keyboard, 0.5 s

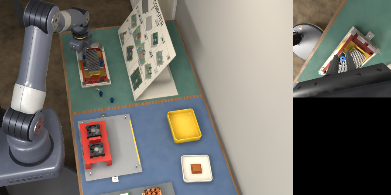R -202 1390 1255, 0 100 0, 40 0 92, 22. Base. Camera 2269, 5 80 60, 100 -6 0

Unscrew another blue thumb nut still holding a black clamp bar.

> d4 f1 w2 e63 x2
